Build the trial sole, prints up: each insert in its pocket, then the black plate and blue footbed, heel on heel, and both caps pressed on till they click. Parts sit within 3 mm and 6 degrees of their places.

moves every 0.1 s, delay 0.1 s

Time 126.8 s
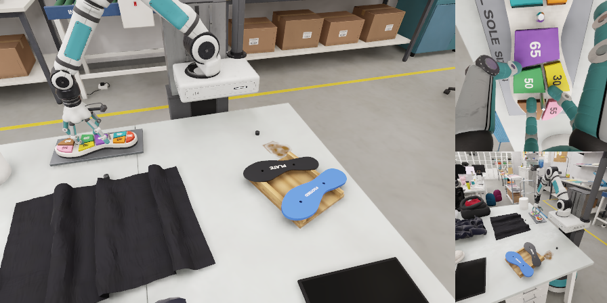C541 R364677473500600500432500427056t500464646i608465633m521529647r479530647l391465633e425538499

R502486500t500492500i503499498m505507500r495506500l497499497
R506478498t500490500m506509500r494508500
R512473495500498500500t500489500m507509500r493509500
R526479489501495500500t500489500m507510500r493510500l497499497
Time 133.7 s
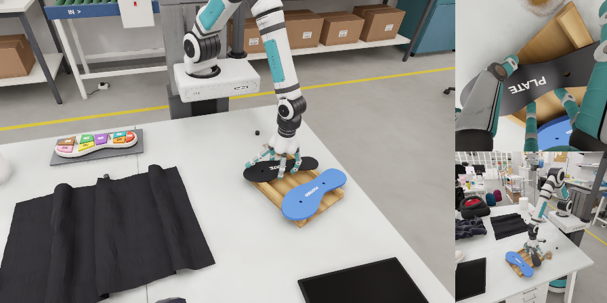C541 R554681438499600501549501413080t500456656i610464631m528540653r470541653l383462625e516534481

R497489500
R491476500
R481465500
R464465500
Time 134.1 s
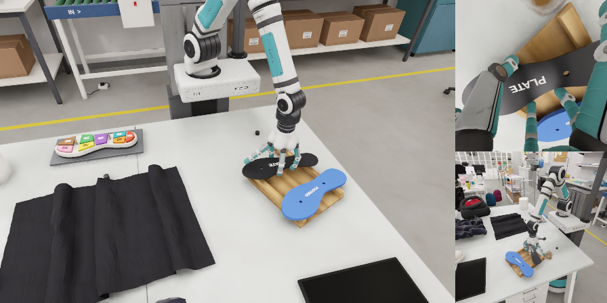C541 R552674438500600500550500413081t500456656i610464631m529541653r470542654l383462624e513531484

R449474499
R437485499
R430494500
R428499502
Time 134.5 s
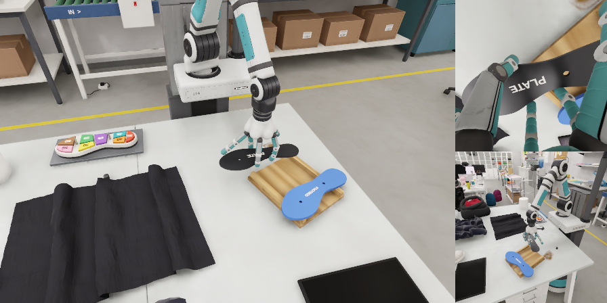C541 R529665437500600500550500413081t500456656i610464631m529541653r470542654l383462624e499523492

R428500503
R427499505
R426499507
R427500508
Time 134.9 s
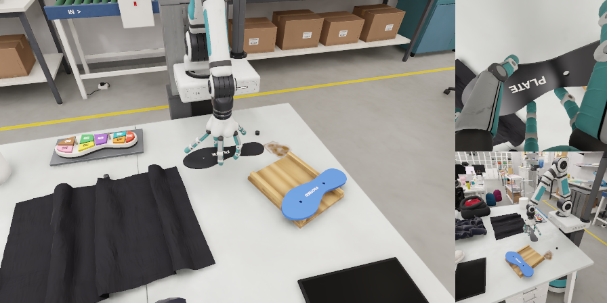C541 R497664439501600500550500413081t500456656i610464631m529541653r470542654l383462624e486519496

R427500509
R428500510
R428500512500501501500
R428500513
